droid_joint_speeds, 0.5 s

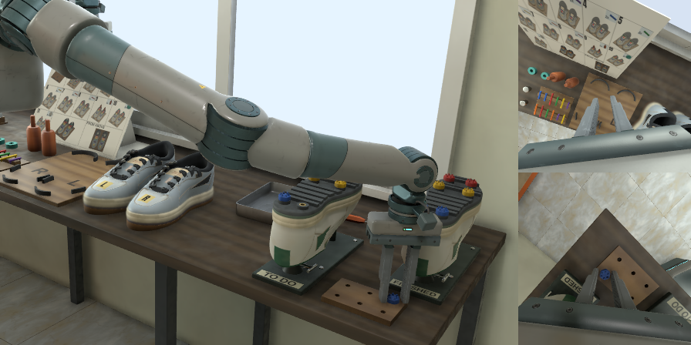R joints 44 63 -45 49 -106 79 -73, 541 -752 26, 1 0 -100, -80 60 0, 31. L joints 87 68 -83 135 -87 94 -65, 426 329 260, 0 0 -100, 75 -66 0, 28. Torso joints 763. Base. Camera -356 -1381 637, 61 72 -33, 77 -63 6

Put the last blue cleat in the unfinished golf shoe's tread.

[0.01, 0.03, 0.00, 0.04, 0.01, 0.03, 0.02, 1.00, 0.00, 0.00, 0.00, 0.00, 0.00, 0.00, 0.00, 0.78, 0.000, 0.000, 0.000, 0.000]
